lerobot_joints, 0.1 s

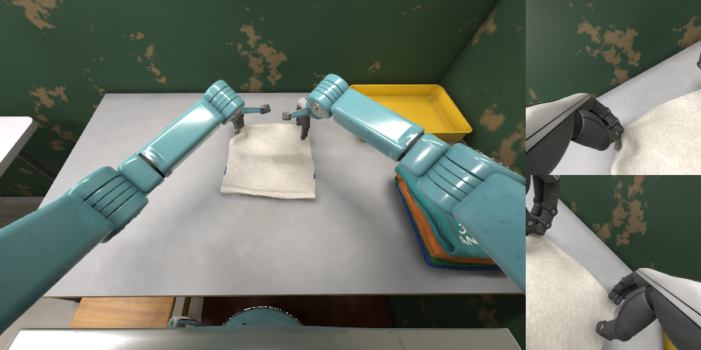R joints 67 16 -65 63 31 -61 46, 665 -120 25, -1 0 -100, 100 3 0, 44, tips 15 18 124, 21 77 125, 4 76 125. L joints 58 5 -48 64 8 -68 62, 668 70 35, 10 -13 -99, -96 -26 -6, 0, tips 15 -49 121, 23 -52 124, 5 -52 125. Torso joints 270. Base. Head 0 56. Camera 154 0 533, 56 0 -83, 0 -100 0
{"right_j1.pos": 67.2, "right_j2.pos": 16.2, "right_j3.pos": -64.6, "right_j4.pos": 63.2, "right_j5.pos": 30.9, "right_j6.pos": -61.1, "right_j7.pos": 45.9, "right_grip.pos": 45, "right_thumb_x.pos": 15.1, "right_thumb_y.pos": 17.7, "right_thumb_z.pos": 124.5, "right_index_x.pos": 21.5, "right_index_y.pos": 76.5, "right_index_z.pos": 125.5, "right_middle_x.pos": 3.8, "right_middle_y.pos": 76.2, "right_middle_z.pos": 125.3, "left_j1.pos": 58.3, "left_j2.pos": 5.1, "left_j3.pos": -48.5, "left_j4.pos": 63.9, "left_j5.pos": 7.7, "left_j6.pos": -68.0, "left_j7.pos": 61.6, "left_grip.pos": 0, "left_thumb_x.pos": 15.2, "left_thumb_y.pos": -48.5, "left_thumb_z.pos": 121.2, "left_index_x.pos": 23.0, "left_index_y.pos": -52.2, "left_index_z.pos": 124.4, "left_middle_x.pos": 4.6, "left_middle_y.pos": -51.7, "left_middle_z.pos": 124.8, "t1.pos": 270.4, "forward.pos": 0.0, "left.pos": 0.0, "turn_left.pos": 0.0, "pan.pos": 0.0, "tilt.pos": 56.1}

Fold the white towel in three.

{"right_j1.pos": 66.6, "right_j2.pos": 15.7, "right_j3.pos": -64.8, "right_j4.pos": 61.9, "right_j5.pos": 30.4, "right_j6.pos": -59.8, "right_j7.pos": 45.9, "right_grip.pos": 46, "right_thumb_x.pos": 15.5, "right_thumb_y.pos": 17.4, "right_thumb_z.pos": 124.9, "right_index_x.pos": 21.4, "right_index_y.pos": 76.6, "right_index_z.pos": 125.5, "right_middle_x.pos": 3.8, "right_middle_y.pos": 76.3, "right_middle_z.pos": 125.3, "left_j1.pos": 58.3, "left_j2.pos": 5.1, "left_j3.pos": -48.5, "left_j4.pos": 63.9, "left_j5.pos": 7.7, "left_j6.pos": -68.0, "left_j7.pos": 61.6, "left_grip.pos": 0, "left_thumb_x.pos": 18.0, "left_thumb_y.pos": -64.6, "left_thumb_z.pos": 112.3, "left_index_x.pos": 20.0, "left_index_y.pos": -38.0, "left_index_z.pos": 117.0, "left_middle_x.pos": 4.6, "left_middle_y.pos": -45.2, "left_middle_z.pos": 120.7, "t1.pos": 270.4, "forward.pos": 0.1, "left.pos": 0.0, "turn_left.pos": 0.0, "pan.pos": 0.0, "tilt.pos": 56.1}
